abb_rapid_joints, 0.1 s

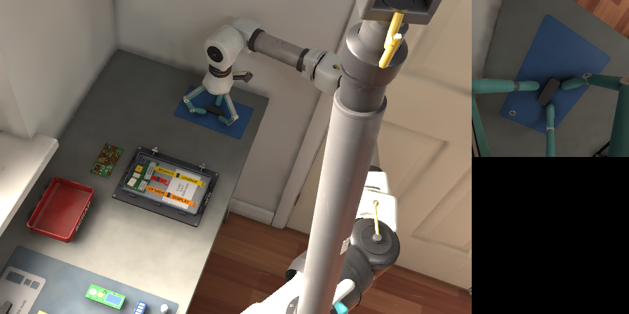R joints 105 48 -103 66 -84 81 77, 687 -334 763, 0 0 -100, -51 86 0, 46, tips 0 -29 168, 26 15 167, -25 14 168. Torso joints 208. Camera -29 344 2037, 37 -42 -83, -62 -77 11
MoveAbsJ [104.7,48.3,-103.1,66.4,-83.8,81.3,76.6], vmax, fine, tool0;
g_MoveTo 45.7;
Set_thumb [0.0,-29.1,167.7];
Set_index [25.5,14.6,167.4];
Set_middle [-25.4,14.4,167.7];
Set_torso [208.0];

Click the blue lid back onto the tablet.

MoveAbsJ [104.7,48.3,-103.1,66.5,-83.8,81.3,76.7], vmax, fine, tool0;
g_MoveTo 44.5;
Set_thumb [0.0,-26.7,167.6];
Set_index [23.6,13.6,167.3];
Set_middle [-22.9,13.5,167.7];
